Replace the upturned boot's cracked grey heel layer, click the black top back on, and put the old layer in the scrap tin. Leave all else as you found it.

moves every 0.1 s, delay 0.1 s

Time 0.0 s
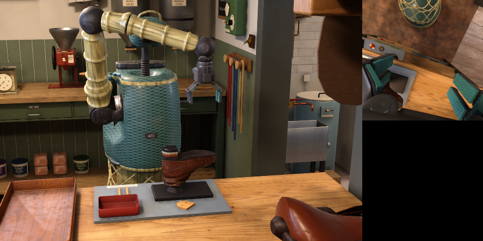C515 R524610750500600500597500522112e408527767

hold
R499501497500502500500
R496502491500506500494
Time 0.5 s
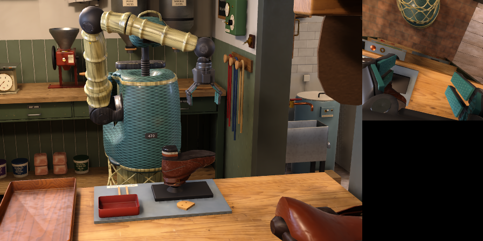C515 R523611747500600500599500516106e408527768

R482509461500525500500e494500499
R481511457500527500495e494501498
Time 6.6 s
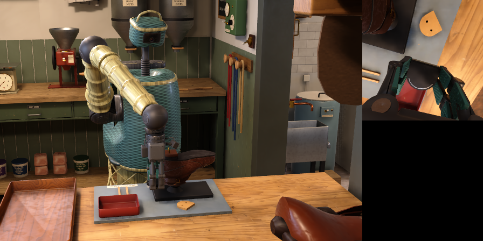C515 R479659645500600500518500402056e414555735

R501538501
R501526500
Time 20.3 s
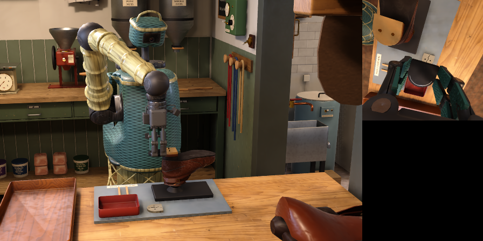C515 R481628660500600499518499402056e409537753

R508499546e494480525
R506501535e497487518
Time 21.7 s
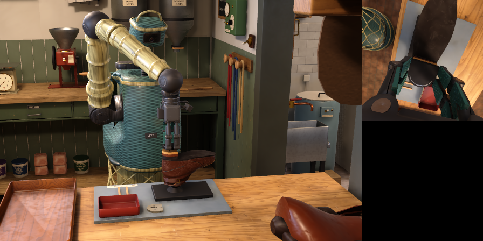C515 R491632680500600500518500402056e413532760

R500505500e498503497
R500504500
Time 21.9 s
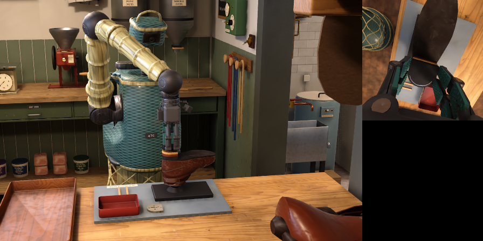C515 R491633680500600500518500402056e413532760

hold
hold
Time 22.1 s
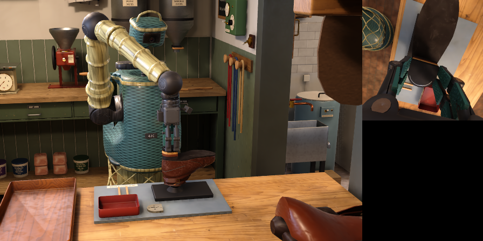C515 R491634680500600500518500402056e412532760

R501506501
R500510501
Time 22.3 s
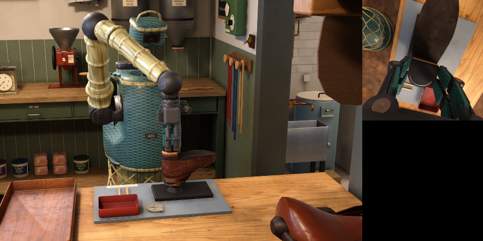C515 R491634680500600500518500402056e412532760

R500515501
R501518500
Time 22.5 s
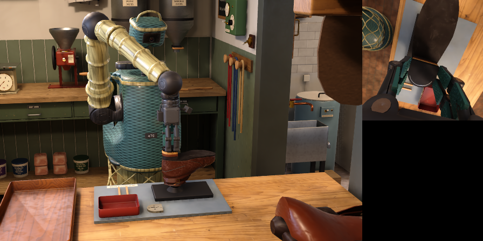C515 R491634680500600499518499402056e413532760

R501518501
hold
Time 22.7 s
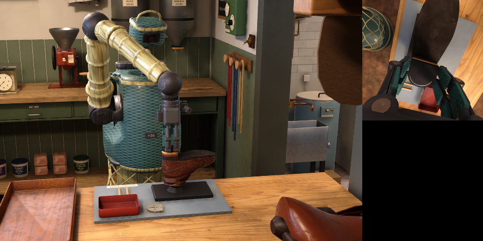C515 R491634680501600499518499402056e413532759

hold
R501513501
R501508501
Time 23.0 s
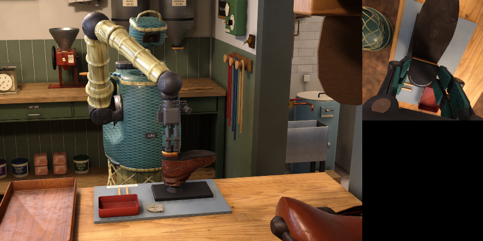C515 R491634680501600499518499402056e413532760

R501503501
R501499501
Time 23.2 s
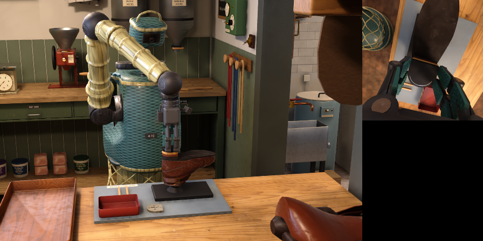C515 R491634680500600499518499402056e413532760

R501498501
hold
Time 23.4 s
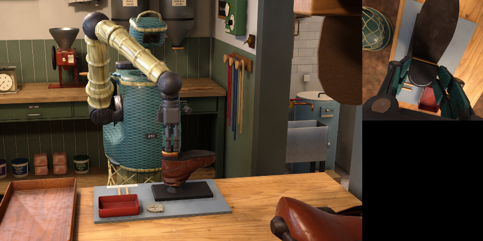C515 R491634680500600500518499402056e413532760

hold
R501498501501500500516
Re498501497
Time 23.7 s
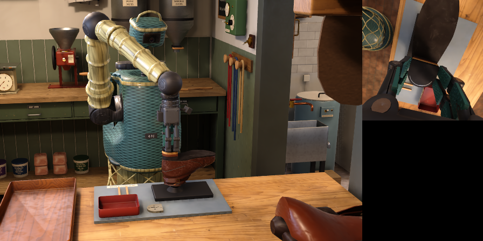C515 R491634680501600500518500402060e413532760

hold
hold
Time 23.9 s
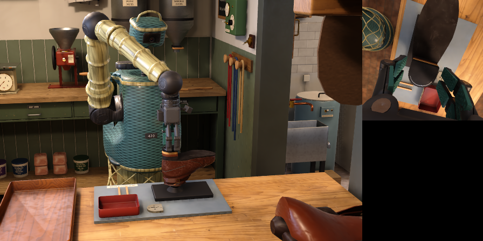C515 R491634680501600500518500402072e413532760

R500496500
R500488500
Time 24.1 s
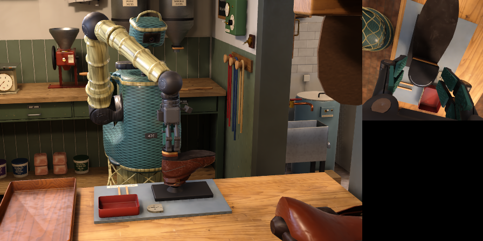C515 R491633680500600500518500402072e413532760

R497484490
R491486473e496508488
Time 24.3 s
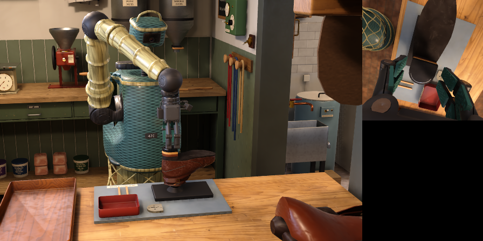C515 R491630680500600500518500402072e412532760

R485492459e496515479
R482499452e498519475
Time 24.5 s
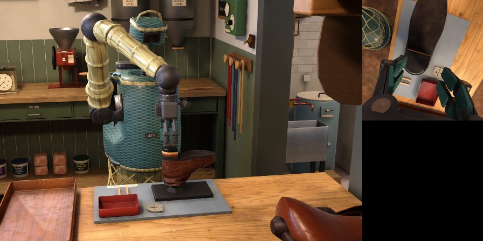C515 R488627672501600500518500402072e412533758

R483506452e500522472
R484515454499500501500e501525471
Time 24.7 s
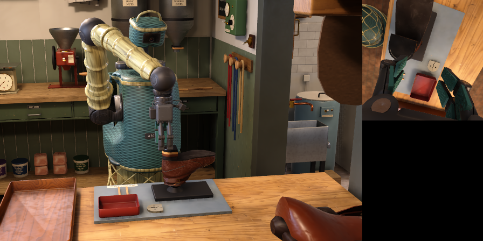C515 R484627662501600501518501402072e411537753

R487528461
R490541472
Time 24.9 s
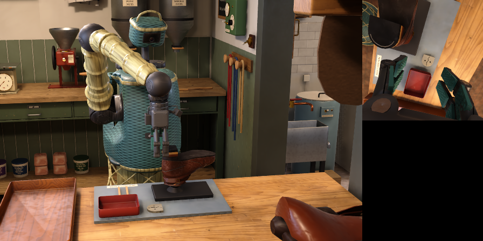C515 R480634650500600501518501402072e412546743

R495548485
R498552494e501518484
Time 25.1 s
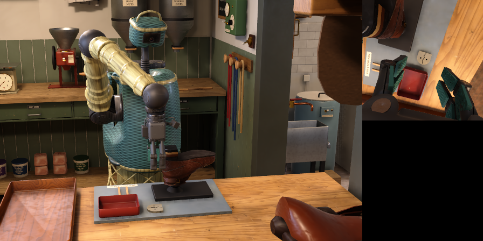C515 R479641646500600501518501402072e412548741

R500553499e501517485
R500552500e503516487
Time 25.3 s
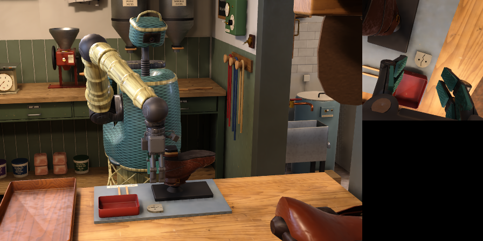C515 R479656645500600500518501402072e413554735

R501543501
R501529500
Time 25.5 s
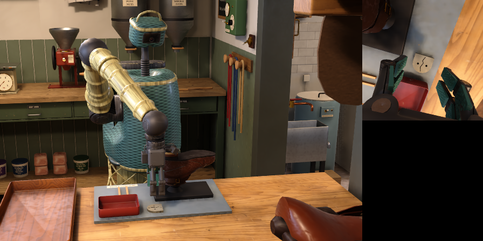C515 R479666646500600500518501402072e414558733

R500515500
R499506501
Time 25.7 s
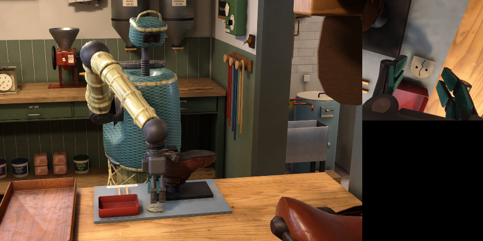C515 R479669645500600500518500402072e415559732

hold
hold
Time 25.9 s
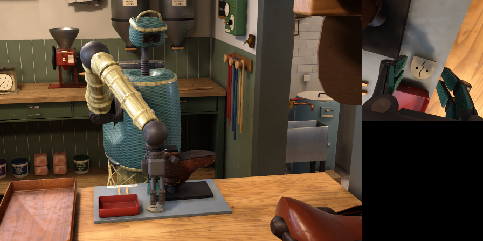C515 R479670646500600500518500402072e415559732

hold
R500508500
R500517500500500500494
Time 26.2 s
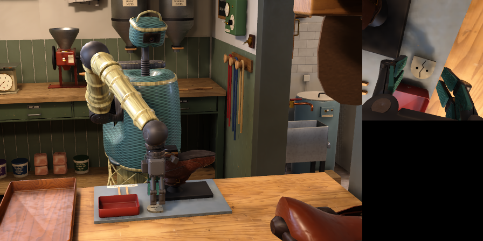C515 R479670646500600500518500402072e415559732

R501520500
R501516500e499508494
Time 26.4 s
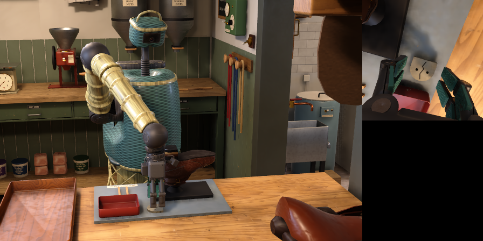C515 R479675646500600500518500402066e416561730

R500509501e498505496
R499504500
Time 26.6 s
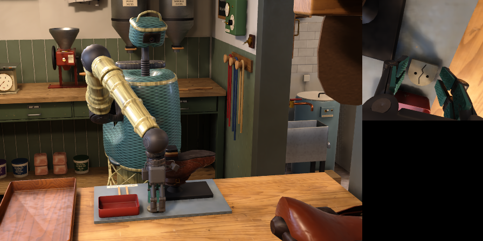C515 R479678646500600500518500402066e416562729

hold
R501500501
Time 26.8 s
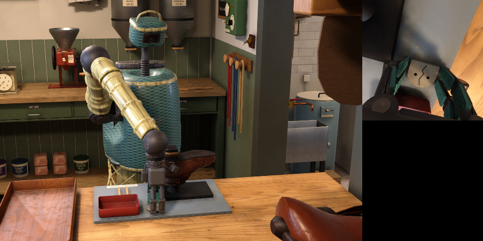C515 R479679645500600500518500402066e416563729

R501500501500500500479
hold
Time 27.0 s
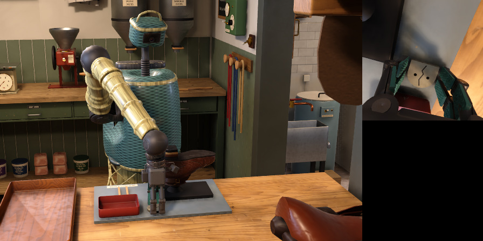C515 R479679646500600500518500402066e416563729

R500499500
hold
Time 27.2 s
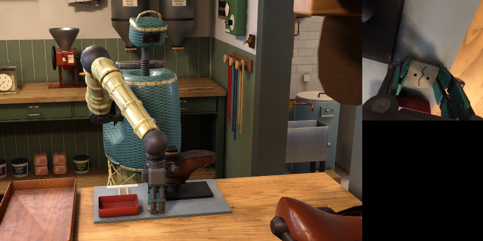C515 R479679646500600500518500402056e416563729

hold
hold
R500492500
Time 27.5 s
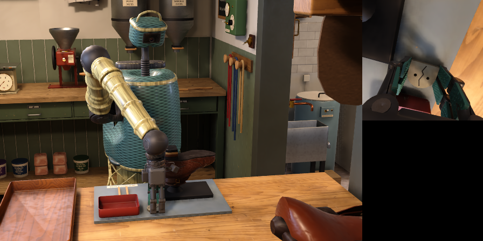C515 R479679646500600500518500402056e416563729

R498483500
R490472500
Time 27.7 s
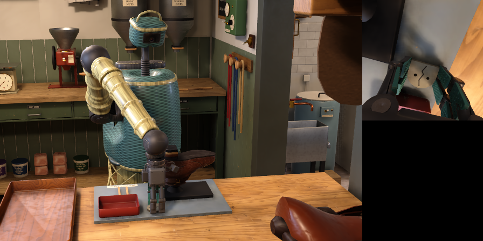C515 R479677645500600500518500402056e415561730

R479468499
R463478497e470488507
